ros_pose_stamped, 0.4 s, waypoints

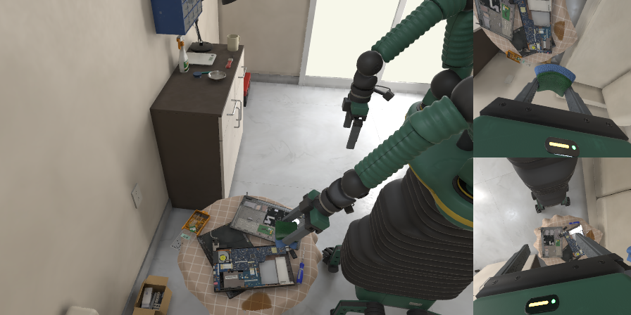R 380 -38 1074, 0 0 -100, 0 100 0, 110. L 563 305 949, 57 4 -82, -7 100 0, 63. Base. Camera 618 888 1742, 13 -74 -66, -99 -17 0
right_pose: {position: {x: 0.3800, y: -0.0376, z: 1.0739}, orientation: {x: 0.000, y: -1.000, z: 0.002, w: 0.001}}
right_gripper: {position: 0.1100}
left_pose: {position: {x: 0.5630, y: 0.3048, z: 0.9487}, orientation: {x: -0.034, y: 0.954, z: 0.013, w: 0.299}}
left_gripper: {position: 0.0628}
base: {forward: 0.0000, left: 0.0000, turn_left: 0.000}

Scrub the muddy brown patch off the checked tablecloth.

right_pose: {position: {x: 0.3804, y: -0.0383, z: 1.0715}, orientation: {x: 0.000, y: -1.000, z: 0.000, w: 0.001}}
left_pose: {position: {x: 0.5632, y: 0.3039, z: 0.9471}, orientation: {x: -0.033, y: 0.954, z: 0.013, w: 0.299}}
left_gripper: {position: 0.0618}
base: {forward: 0.0000, left: -0.0002, turn_left: 0.000}
